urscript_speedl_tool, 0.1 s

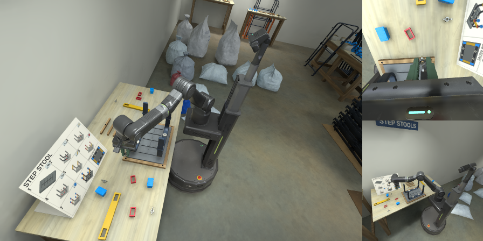R -164 854 595, 0 100 0, -100 0 10, 15. Base. Camera 1047, 11 68 72, 99 -16 0

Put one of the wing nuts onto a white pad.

speedl(in_tool([-0.158, -0.121, -0.174, 0.03, 0.02, 0.58]), a=5)
rq_move(255)
set_base([0.000, 0.000, 0.00])
